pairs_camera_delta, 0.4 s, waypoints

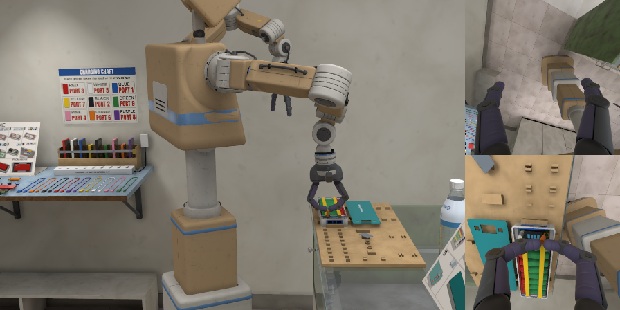R 278 165 1677, 8 97 21, -99 6 10, 2, tips 0 -10 130, 0 9 130. L 185 -171 2203, 3 98 22, 35 19 -92, 126, tips 0 75 146, 0 -74 147. Base. Camera 580, -3 -98 -22

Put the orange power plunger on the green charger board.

R: position x=-6 y=+10 z=+6 rotation rx=-0.1 ry=+0.6 rz=-2.8 grip=-2 thumb thumb_x=+0 thumb_y=+1 thumb_z=-1 index index_x=+0 index_y=-3 index_z=-1 | L: position x=+0 y=+0 z=+0 | base forward=+0 left=+0 turn_left=+0.0
